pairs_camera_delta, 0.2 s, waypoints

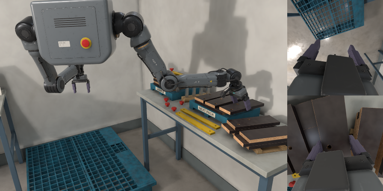R 574 55 1343, 43 78 46, 39 29 -87, 88. L -461 -33 1714, 5 94 34, 100 -3 -7, 94. Base. Camera 1501, -5 -94 -34

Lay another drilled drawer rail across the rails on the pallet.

R: position x=+0 y=-14 z=+38 rotation rx=-0.2 ry=-2.6 rz=-0.9 grip=-10 | L: position x=+1 y=+0 z=+0 rotation rx=+0.0 ry=+0.0 rz=-0.1 | base forward=+0 left=+0 turn_left=+0.0
